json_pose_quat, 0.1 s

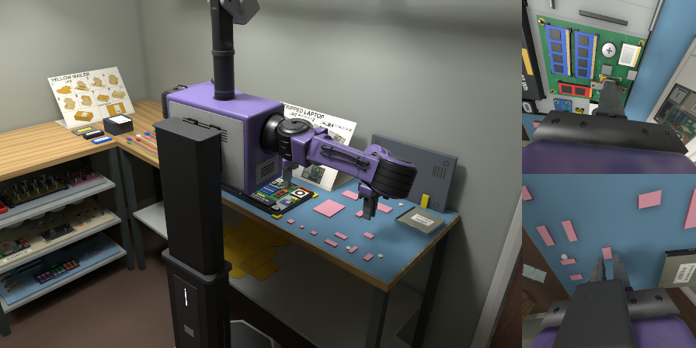R 338 -379 83, 1 0 -100, 100 -9 1, 18. L 414 14 41, 0 0 -100, 100 -10 0, 0. Base. Camera -841 -836 840, 70 55 -45, 62 -78 1
{"right": {"position": [0.338, -0.379, 0.083], "rotation": [0.002, 0.739, 0.673, 0.003], "gripper": 0.018}, "left": {"position": [0.414, 0.014, 0.041], "rotation": [0.002, 0.740, 0.672, 0.001], "gripper": 0.000}, "base": [0.000, 0.000, 0.000]}

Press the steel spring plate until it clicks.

{"right": {"position": [0.341, -0.380, 0.082], "rotation": [0.000, 0.739, 0.673, 0.002]}, "left": {"position": [0.413, 0.014, 0.045], "rotation": [-0.003, 0.740, 0.673, -0.004]}}
